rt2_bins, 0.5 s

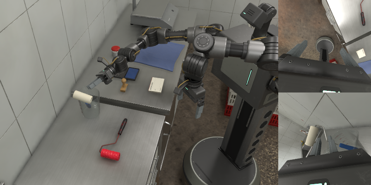R 796 -347 170, 95 23 -20, 7 -80 -59, 24. L 547 135 327, 0 0 -100, 0 -100 0, 110. Camera 1137 767 1176, -36 -64 -68, -87 49 0

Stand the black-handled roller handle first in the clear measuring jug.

0 116 134 133 124 133 128 200 128 128 128 128 128 128 0
